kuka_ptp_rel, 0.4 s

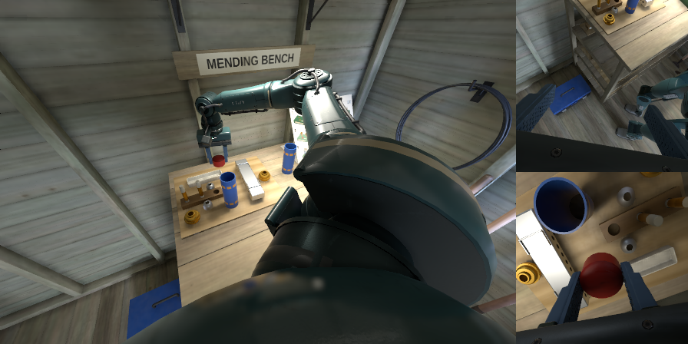R joints 105 64 -117 83 -81 77 -118, 488 -432 181, 1 0 -100, 71 71 1, 46. L joints 40 78 -19 119 -60 79 -40, 377 246 345, 16 -67 -73, -98 -20 -2, 110. Torso joints 484. Base. Head -57 41. Camera 75 -71 579, 41 -63 -66, -84 -54 0

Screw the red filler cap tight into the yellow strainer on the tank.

R: PTP_REL {A1 3.60, A2 16.49, A3 0.54, A4 8.55, A5 -5.74, A6 4.37, A7 -0.33}
R: GRIP(35.9)
